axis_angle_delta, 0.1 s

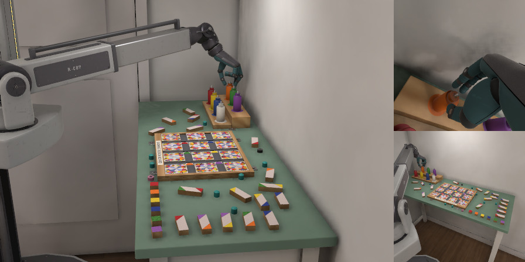R 646 652 119, 0 0 -100, 99 10 0, 28, tips 15 26 122, 24 69 123, 6 70 123, -9 32 78, -18 32 70. Base. Camera 814 -1173 557, -16 93 -34, 99 17 0

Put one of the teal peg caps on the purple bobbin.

position: 0.1 0.0 1.0; gripper: 2.7; thumb: 0.0 0.1 0.0; index: 0.0 -0.1 0.0; middle: 0.0 -0.1 0.0; ring: 0.0 0.0 -0.1; little: 0.1 0.0 0.1
base: 0.0 0.0 0.0
